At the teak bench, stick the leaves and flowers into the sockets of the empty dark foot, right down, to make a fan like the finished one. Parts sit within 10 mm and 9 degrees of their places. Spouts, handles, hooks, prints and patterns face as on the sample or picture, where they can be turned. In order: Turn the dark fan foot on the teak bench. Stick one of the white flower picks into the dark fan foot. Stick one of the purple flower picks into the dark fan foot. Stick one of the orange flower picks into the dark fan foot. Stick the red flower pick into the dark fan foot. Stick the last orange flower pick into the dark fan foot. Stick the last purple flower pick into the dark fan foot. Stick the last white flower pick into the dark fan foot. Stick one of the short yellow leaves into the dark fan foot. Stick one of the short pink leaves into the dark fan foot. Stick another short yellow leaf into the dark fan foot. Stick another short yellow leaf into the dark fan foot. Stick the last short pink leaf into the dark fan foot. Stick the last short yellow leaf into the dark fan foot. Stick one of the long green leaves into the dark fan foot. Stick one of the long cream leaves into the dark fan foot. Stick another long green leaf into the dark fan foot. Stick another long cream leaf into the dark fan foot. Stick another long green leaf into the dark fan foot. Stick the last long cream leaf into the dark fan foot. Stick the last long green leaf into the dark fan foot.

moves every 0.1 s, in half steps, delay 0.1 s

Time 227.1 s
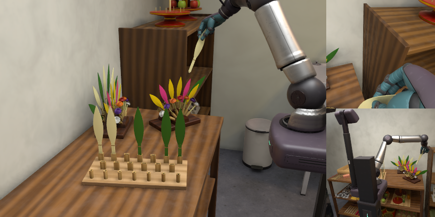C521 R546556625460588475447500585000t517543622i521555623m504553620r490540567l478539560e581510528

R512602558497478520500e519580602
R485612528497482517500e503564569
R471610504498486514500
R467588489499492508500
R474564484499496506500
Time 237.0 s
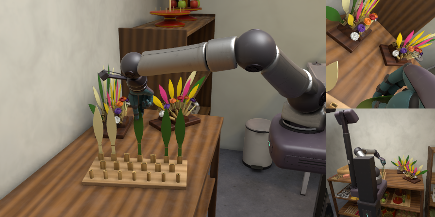C521 R475604506500600499509501600000t517543623i522555623m504554622r490540567l478539560e554536440

R516378533
R525376556
R531382571
R537390586
R540398594e513460545
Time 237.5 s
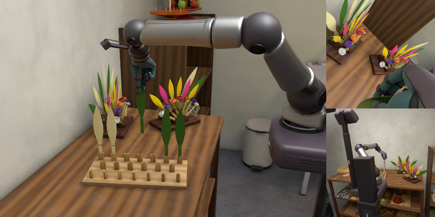C521 R478581514500600500509500600000t517543623i522556623m504554621r490540567l478539560e558526446

R545406601501498502500
R550412604500496503500
R554416606499488506500
R559420610499482508500
R562426611498474511500
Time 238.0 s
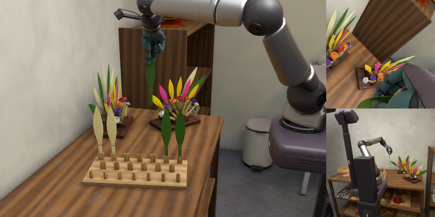C521 R487561534499600499507501600000t517543623i522556623m504554621r490540567l478539560e562516457

R564434614498472511500
R567442617497470512500
R567450622497470512500
R567458624497470512500
R568466626498470514500e536472578
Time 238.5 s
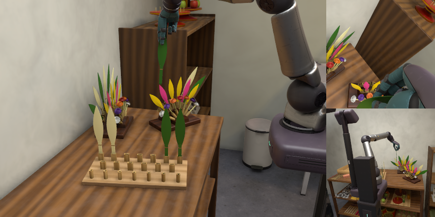C521 R499548557491600496487503599000t517543623i522556623m504554621r490540567l478539560e573504471

R566474627498470514500
R567484629498470514500
R569496630499470513500
R567506632499470513500
R566516630499470513500
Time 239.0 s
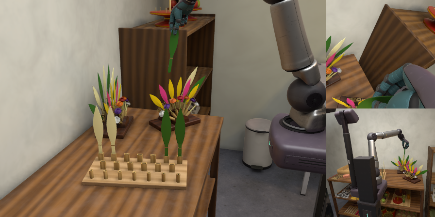C521 R512543584484598491466503594000t517543623i522556623m504554621r490540567l478539560e579500488

R563526629498470514500
R562540628498470514500
R557554624498472514500
R547574611497472512500e490548623
R534592596497472512500e491552615
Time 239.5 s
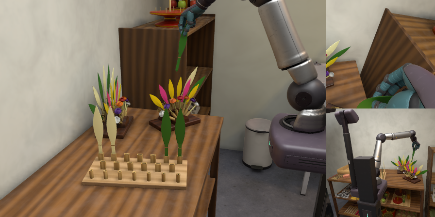C521 R524549610478596485446501584000t517543623i522556623m504554621r490540567l478539560e577505511

R520604569498476511500e494548591
R506606543499482508500
R497590517
R494566502
R494538495501498502500
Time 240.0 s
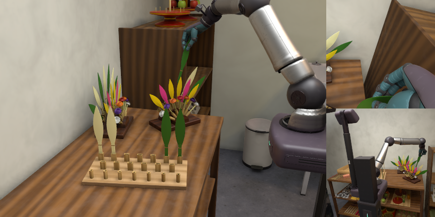C521 R527570624475594479433499575000t517543623i522556623m504554621r490540567l478539560e575514530

hold
hold
hold
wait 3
R501496494
hold
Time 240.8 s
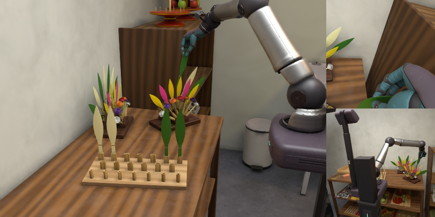C521 R526575624475594479433498574000t517543623i522556623m504554621r490540567l478539560e575514530

hold
hold
hold
R501510494502500499500
R499522491
R493538487503498498500
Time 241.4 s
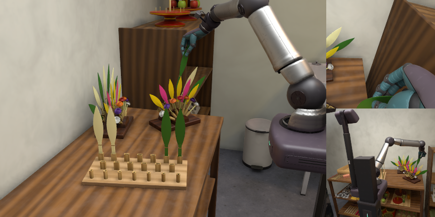C521 R526575623475594479433498574000t517543623i522556623m504554621r490540567l478539560e575514530

R491546487
R489548488
R491544491
R494538492
R494536492
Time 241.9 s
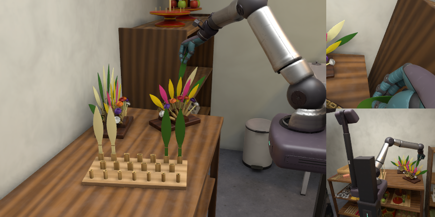C521 R524584621476595480432498573000t517543623i522556623m504554621r490540567l478539560e574515529

R493536490
R491538491
R490540490e484510502
R490542490
R491532491
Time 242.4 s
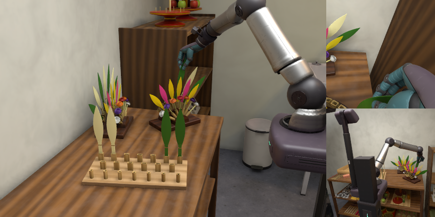C521 R523591620476595481432498573000t517543623i522556623m504554621r490540567l478539560e572516530

hold
hold
hold
R503500498499500498500t501512495i499494498m500496499
R503492498t500501500i500499500m500499500
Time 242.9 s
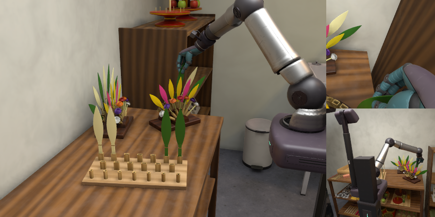C521 R522594620476595481432498574000t517543623i522556623m504554621r490540567l478539560e571517530

R506476498t500498500i500502500m500502500
R504460495t500496500i500504500m500504500
R495444476502504499500t499490500i500508501m500508501
R480438451502506499500t499489500i501508501m501509502
R456444421502512496500i502503501m501505502
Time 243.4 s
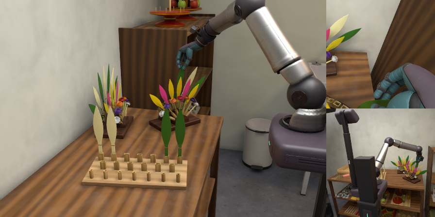C521 R521587617476595481433498575015t516533624i522564624m505562623r490540567l478539560e572513525

R441454400503518493500t499496500m501502502
R431466387501522492500
R429474384503526490500m501500501e482474382
R428478382503528490500i500501501e477486381
R425480381505528489500
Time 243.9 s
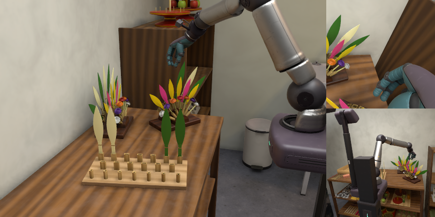C521 R507580595479597486446501584020t515529624i524564625m506564625r490540567l478539560e570506503

R425484381503528488500
R425486381502528489500m500501500
R425492381502528489500
R422494381503528490500e450544386
R422498381503528490500e447556388
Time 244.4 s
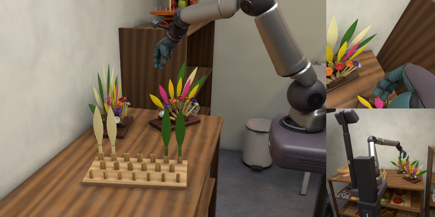C521 R493578573484598491462502592021t515529624i524565626m506565625r490540567l478539560e564508484

R422502381503528490500
R425508381503528490500
R426512383503528490500
R427518385503528490500
R426520386502528489500
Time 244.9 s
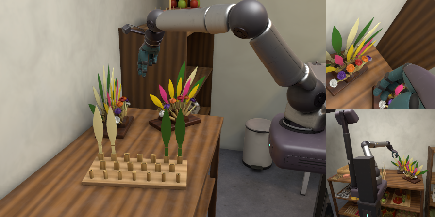C521 R477579549490599496481502598021t515529624i524565626m506565625r490540567l478539560e554521463

R426524386502528489500
R427526388502528489500
R429528386503526490500e448584486
R431528390503524490500
R436528396503520493500
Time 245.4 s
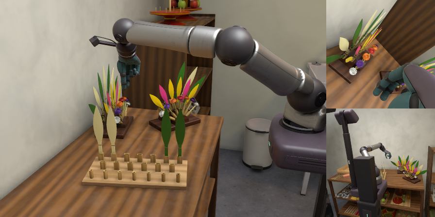C521 R461584525497600500501500600021t515529624i524565626m506565625r490540567l478539560e544537455

R442530409499514496500
R458530434
R474528457499504498500
R489518478
hold
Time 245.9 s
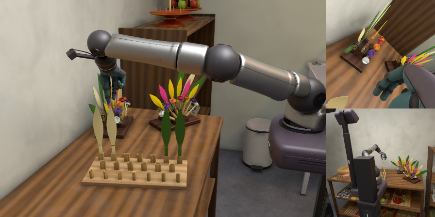C521 R451590509500600501510499600021t515529624i524565626m506565625r490540567l478539560e537548457

hold
hold
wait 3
R503498505
hold
hold
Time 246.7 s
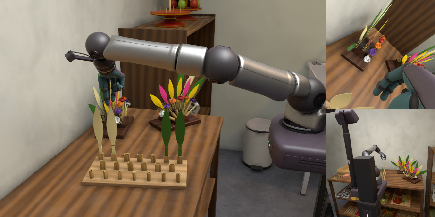C521 R451591508500600501510499600021t515529624i524565626m506565625r490540567l478539560e536549457

hold
hold
R504522502
R503548500498500501500
R504574499
R503582500
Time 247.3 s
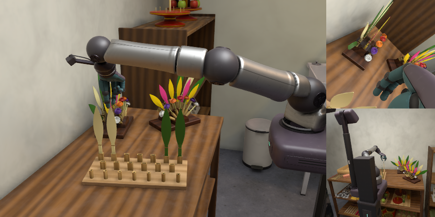C521 R451596509500600500510500600021t515529624i524565626m506565625r490540567l478539560e536550457

R504574502
R504556502
R503534500
hold
hold
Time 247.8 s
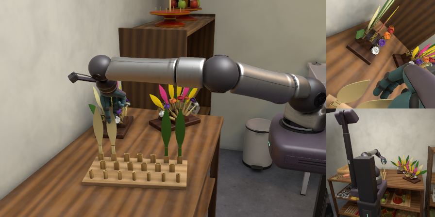C521 R451608509500600500510500600021t515529624i524565626m506565625r490540567l478539560e536555454

hold
hold
Rt501511500i498493499m498492498
Ri498490497m498491497
Rt501513498i498490496m499491496
Rt501510497i499490496m500491496
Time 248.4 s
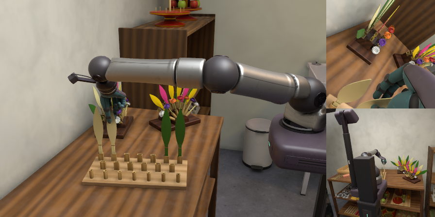C521 R451609509500600500510500600001t516540624i521556623m504556622r490540567l478539560e536555453

Rt501509497m500492497
Rt502514496i499493498m500493497
Rt501517494i499493498m500492496
Ri499492497m500491495
Rt501517494i499491496
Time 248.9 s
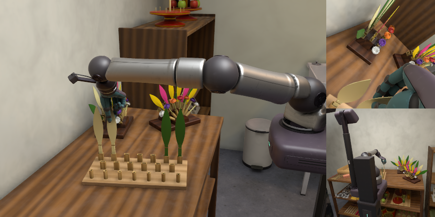C521 R451609509500600500510500600000t516541624i521554623m504553621r490540567l478539560e536555454

Ri500490495m502491494
hold
hold
hold
R504484502e500502500
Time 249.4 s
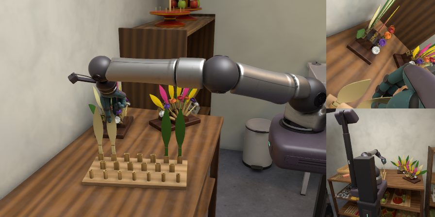C521 R451609508500600500510500600000t517541624i522553623m505553621r490540567l478539560e536555453

R504466502
R504438502
R506416505
R513400522
R527394545
